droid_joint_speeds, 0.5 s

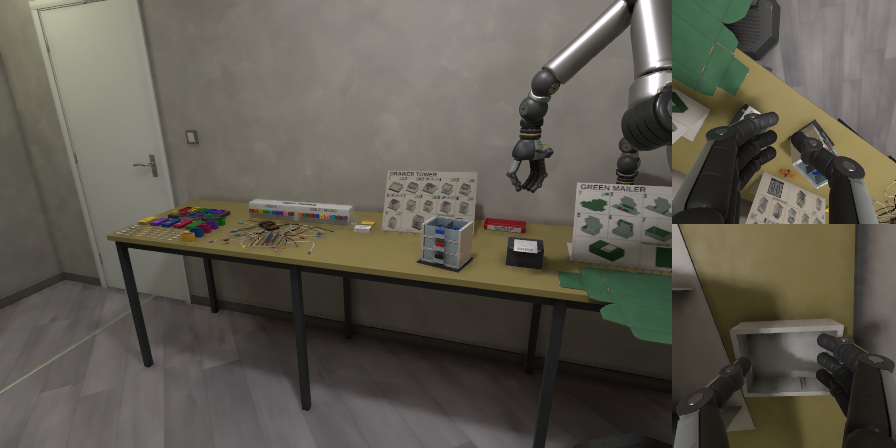R joints 84 21 -116 47 -65 15 157, 662 -277 84, -1 0 -100, 80 -60 -1, 76, tips 0 -48 145, 23 46 147, 0 46 147, -23 45 147. L joints 153 -16 146 133 30 26 80, 398 332 334, 1 1 -100, -1 100 1, 15, tips 0 17 144, 23 -15 146, 0 -16 146, -23 -15 146. Torso joints 836. Base. Camera -744 1079 659, 94 -12 -32, -15 -99 -4

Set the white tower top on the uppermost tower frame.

[-0.03, 0.02, 0.01, 0.00, 0.01, -0.03, 0.03, 0.35, 0.000, 0.003, 0.001, 0.000, 0.000, 0.000, 0.000, 0.000, 0.000, 0.000, 0.000, 0.000, 0.00, 0.00, 0.00, 0.00, 0.00, 0.00, 0.00, 0.87, 0.000, 0.000, 0.000, 0.000, 0.000, 0.000, 0.000, 0.000, 0.000, 0.000, 0.000, 0.000, 0.000, 0.000, 0.000, 0.000]
